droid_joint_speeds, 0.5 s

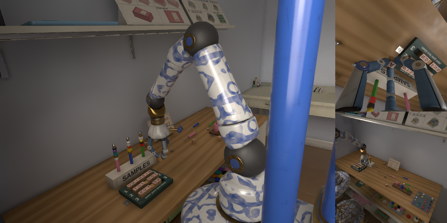R joints 7 19 -1 117 2 45 -107, 446 -53 86, -1 2 -100, -13 99 2, 15, tips 0 -14 145, 15 7 145, -14 6 145. Torso joints 478. Base. Camera -125 484 546, 65 -69 -32, -74 -66 -9

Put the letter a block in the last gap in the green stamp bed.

[-0.20, -0.12, 0.06, 0.40, 0.03, -0.27, 0.40, 1.00, 0.000, 0.000, 0.000, 0.000, 0.000, 0.000, 0.000, 0.000, 0.000, 0.000, 0.000, 0.000, 0.000]
